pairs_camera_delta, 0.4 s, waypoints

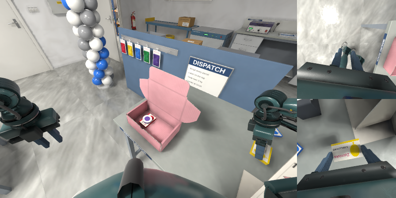R 448 192 439, 25 89 38, -73 43 -53, 87. L -331 146 382, 0 75 66, 86 -34 39, 28. Base. Head -6 42. Camera 1357, 0 -74 -67

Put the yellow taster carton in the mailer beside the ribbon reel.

R: position x=-110 y=-36 z=-29 rotation rx=+2.5 ry=-20.3 rz=-13.5 grip=-7 | L: position x=+0 y=+0 z=+0 | base forward=+0 left=+0 turn_left=+0.0
